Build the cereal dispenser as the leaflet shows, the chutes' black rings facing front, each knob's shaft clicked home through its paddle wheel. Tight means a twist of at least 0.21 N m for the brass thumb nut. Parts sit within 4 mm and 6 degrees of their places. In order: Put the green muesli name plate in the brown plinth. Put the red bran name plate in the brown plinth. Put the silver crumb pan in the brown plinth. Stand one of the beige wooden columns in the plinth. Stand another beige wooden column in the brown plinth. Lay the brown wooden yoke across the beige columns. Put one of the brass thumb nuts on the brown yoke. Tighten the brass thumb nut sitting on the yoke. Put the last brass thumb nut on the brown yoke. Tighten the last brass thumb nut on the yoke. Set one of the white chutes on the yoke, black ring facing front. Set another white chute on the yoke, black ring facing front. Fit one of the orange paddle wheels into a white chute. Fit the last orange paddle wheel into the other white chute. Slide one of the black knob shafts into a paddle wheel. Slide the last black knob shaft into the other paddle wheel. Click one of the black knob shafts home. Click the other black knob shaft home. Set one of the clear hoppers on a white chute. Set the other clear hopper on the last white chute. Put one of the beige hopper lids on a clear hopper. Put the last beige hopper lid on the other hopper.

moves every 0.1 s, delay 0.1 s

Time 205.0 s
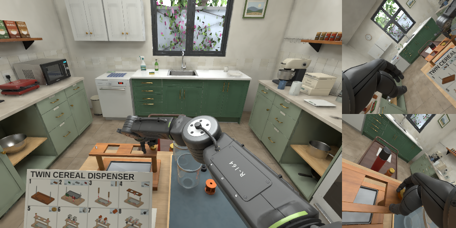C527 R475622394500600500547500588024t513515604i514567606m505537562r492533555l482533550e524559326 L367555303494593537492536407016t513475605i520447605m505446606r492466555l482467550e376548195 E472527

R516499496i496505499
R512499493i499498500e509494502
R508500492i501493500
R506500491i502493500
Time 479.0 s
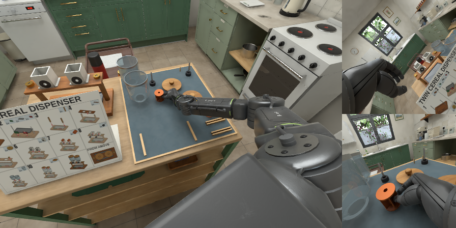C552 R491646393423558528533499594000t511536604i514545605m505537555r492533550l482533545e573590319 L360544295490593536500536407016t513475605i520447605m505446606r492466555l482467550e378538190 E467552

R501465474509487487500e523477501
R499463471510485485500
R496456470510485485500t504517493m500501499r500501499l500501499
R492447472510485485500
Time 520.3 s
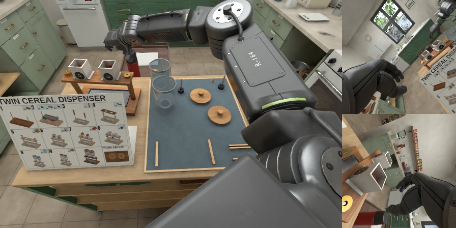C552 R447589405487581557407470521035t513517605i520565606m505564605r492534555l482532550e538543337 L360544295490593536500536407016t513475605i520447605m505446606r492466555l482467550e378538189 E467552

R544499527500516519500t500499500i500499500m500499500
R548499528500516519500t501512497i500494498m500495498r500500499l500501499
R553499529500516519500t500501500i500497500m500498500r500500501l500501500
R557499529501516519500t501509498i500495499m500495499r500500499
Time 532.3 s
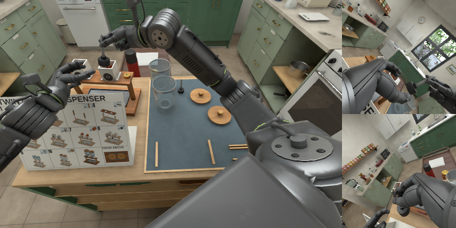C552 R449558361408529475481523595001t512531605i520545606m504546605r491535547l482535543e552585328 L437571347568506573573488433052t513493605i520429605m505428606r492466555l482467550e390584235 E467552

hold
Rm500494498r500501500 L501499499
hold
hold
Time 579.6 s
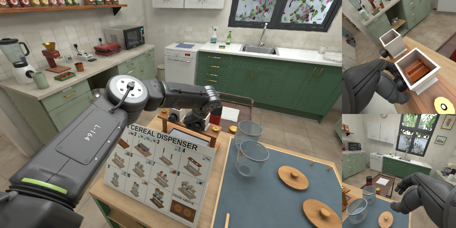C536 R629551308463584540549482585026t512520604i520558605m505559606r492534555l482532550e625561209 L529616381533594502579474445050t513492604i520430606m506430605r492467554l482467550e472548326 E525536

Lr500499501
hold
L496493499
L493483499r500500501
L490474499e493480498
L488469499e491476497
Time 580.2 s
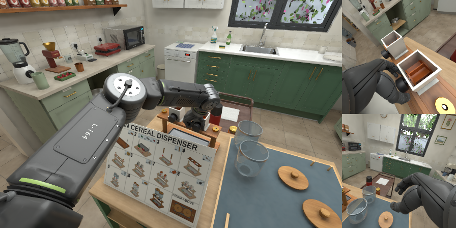C536 R629551308463584539549482585026t512520604i520558605m505559606r492534555l482532550e625560209 L527612381533594502579474445050t513492604i520430606m506430605r492466555l482467550e470545326 E525536

L490473498e494480497
hold
L496492499
hold
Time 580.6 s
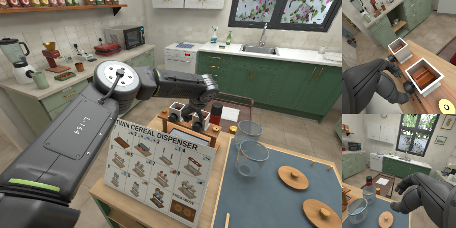C536 R629550308463584540549481585026t512520604i520558605m505559606r492534555l482532550e625560209 L526605381533594502579474445050t513492604i520430606m506430605r492467556l482467550e468539326 E525536

hold
hold
hold
Lt500502501i500497499m500499500
L498499499t500512500i499486497m500492499r500500506l500500502
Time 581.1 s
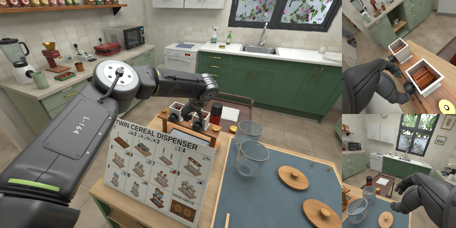C536 R629550308463584540549481585026t512520604i520558605m505559606r492534555l482532550e625560209 L525605381533594502579474445051t513493604i520429605m506429605r492467556l482467550e468539326 E525536

Lt500525496i499472492m499478496r498490527l500499515
Lt499532488i498469488m498469491r496459540l497480535
Lt500527485i498475487m498472489r495429525l493444530
Lt500515488m499483491r499436504l491430502
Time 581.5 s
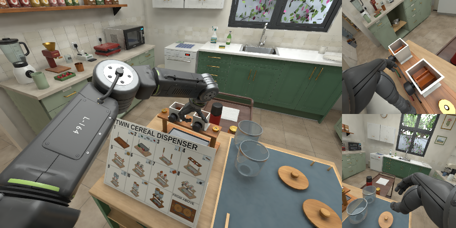C536 R629550308463584540549482585026t512520604i520558605m505559606r492534555l482532550e625560209 L525605381533594502579474445081t512526595i518395594m504399597r488427598l479446587e468539326 E525536

Lm499491494r502463491l493450484
Lr502486493l500483487
Li500502501m500500499r501497499l501496495
L497499496501504501500t500496504i500506504m500505503r500504503l502501501
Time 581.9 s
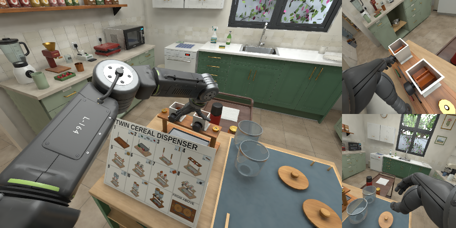C536 R629550308463584540549482585026t512520604i520558605m505559606r492534555l482532550e625560209 L525605381533594502579474445081t512531589i518390590m503390592r489390589l474398573e468539326 E525536

L496497491503511502500m500505504
L494496487505517504500t500496504i500503503m500503503
L493494484506521504500t500497502i500501501m501500500
L492494484506522505500t501484508i500509504m500504501
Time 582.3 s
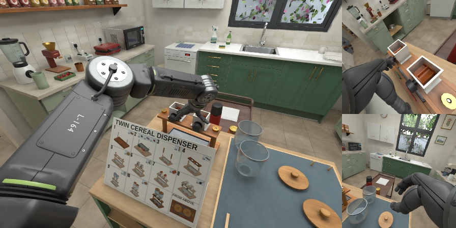C536 R629550308463584540549482585026t512520604i520558605m505559606r492534555l482532550e625560209 L524604378530595502571479432081t512527594i518395594m503395595r489394592l475399574e463536326 E525536

L493494484507522505500t500498501i500502501m500501500
L494494484507522505500t500489505i500507503m500505502e483486497
L494494485507522505500t500507496i500495498m500498500e484487497
L494494485506523505500e485488497
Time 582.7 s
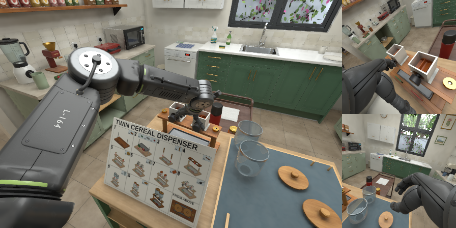C536 R629551308463584540549482585026t512520604i520558605m505559606r492534555l482532550e625560209 L522603374525597503553489416081t513518598i518401597m504398596r489395592l475399574e457532325 E525536

L494493486506522505500
L496493488506522505500
L498493492506522504500e482501500
L501493498507522504500e485506502
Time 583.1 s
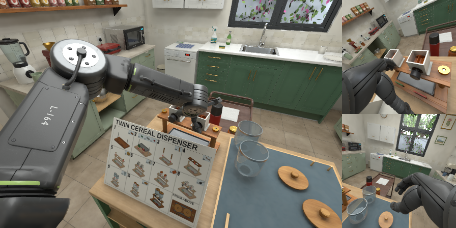C536 R629551308463584540549482585026t512520604i520558605m505559606r492534555l482532550e625561209 L521601370520598504531498405081t513526594i518395594m504395596r489395592l475399574e452529324 E525536

L504494504507523505500e488510503
L508495510507523505500e492513504
L511495515507522505500e497513504
R499499499 L512496519507522505500
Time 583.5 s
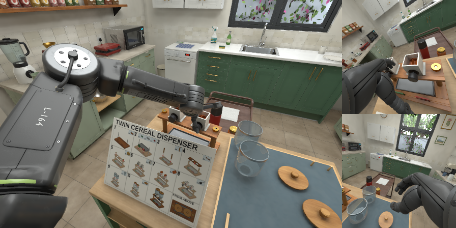C536 R629551308463584540549482585026t512520604i520558605m505559606r492534555l482532550e625561209 L524599373516598507506506400081t513526594i518395594m504395596r489395592l475399574e448532325 E525536

L513496521507522504500
L512497521507522504500
L512497521507522504500
L511497521507522504500
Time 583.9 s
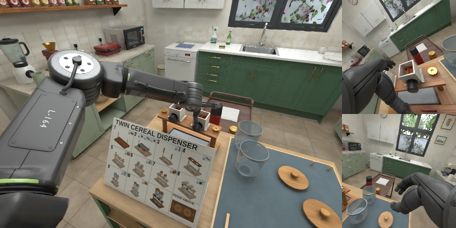C536 R629551308463584540549482585026t512520604i520558605m505559606r492534555l482532550e625561209 L528598379513599510481513403081t513526594i518395594m504395596r489395592l475399574e449535326 E525536

L511498520507522504500
L511499520508522504500
L511499519508522504500e511506502
L509499515506518504500
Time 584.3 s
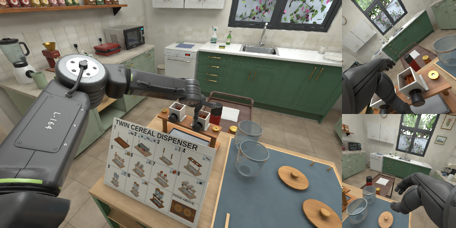C536 R629551308463584540549482585026t512520604i520558605m505559606r492534555l482532550e625560209 L532598386511598515457518412081t513526594i518395594m504395596r489395592l475399574e451537327 E525536

hold
hold
L499499501501502500500
hold
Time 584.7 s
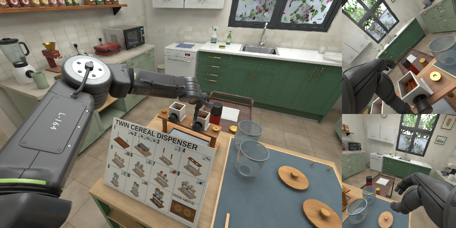C536 R629551308463584540549482585026t512520604i520558605m505559606r492534555l482532550e625560209 L534598389510598517448520417081t513526594i518395594m504395596r489395592l475399574e453537327 E525536

hold
L499501499
L499511498e500512503
L499522498501500499500e500521505
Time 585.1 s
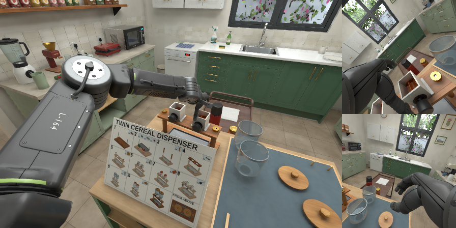C536 R629551308463584540549482585026t512520604i520558605m505559606r492534555l482532550e625560209 L534599389510598517448520417081t513526594i518395594m504395596r489395592l475399574e453538327 E525536

L499531498e500526505
L499533499e502525504
L498530499e505521504
L498525499
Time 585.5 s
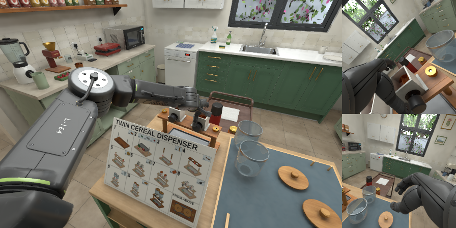C536 R629551308463584539549482585026t512520604i520558605m505559606r492534555l482532550e625560209 L534608389511598518448521417081t513526594i518395594m504395596r489395592l475399574e453545328 E525536

L498517499
hold
L499503499
hold
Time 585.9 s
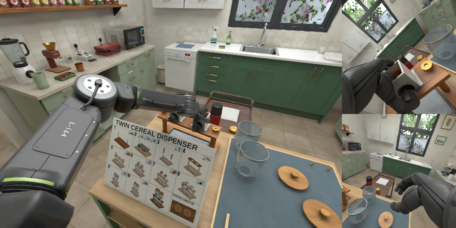C536 R629551308463584540549482585026t512520604i520558605m505559606r492534555l482532550e625561209 L534613389511598518448521417081t513526594i518395594m504395596r489395592l475399574e453548329 E525536

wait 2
Lt500496503i500506504m500505504r500505504l501503503
hold
Li500505504m500505504r500505504l501503503
Lt500498501i500505503m500506503r500506504l501504503
